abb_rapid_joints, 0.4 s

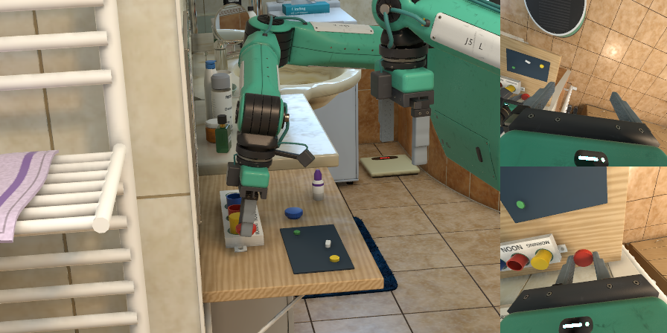R joints 99 4 -102 82 -89 80 -93, 612 90 75, 17 -2 -99, 16 99 0, 35. L joints 128 69 -98 121 116 -106 55, 418 342 280, 0 0 -100, 0 100 0, 110. Torso joints 580. Camera 893 1429 661, -20 -92 -33, -97 23 -5
T_ROB_R: MoveAbsJ [99.2,3.8,-101.7,81.9,-89.5,79.5,-92.9], vmax, fine, tool0;
T_ROB_R: g_MoveTo 35.3;
T_ROB_L: MoveAbsJ [128.4,69.3,-98.1,121.3,116.5,-106.5,55.0], vmax, fine, tool0;
T_ROB_L: g_MoveTo 110.0;
Set_torso [579.9];

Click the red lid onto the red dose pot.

T_ROB_R: MoveAbsJ [101.3,17.6,-101.7,94.7,-89.8,80.1,-94.1], vmax, fine, tool0;
T_ROB_R: g_MoveTo 29.3;
T_ROB_L: MoveAbsJ [128.4,69.4,-98.1,121.3,116.4,-106.5,54.9], vmax, fine, tool0;
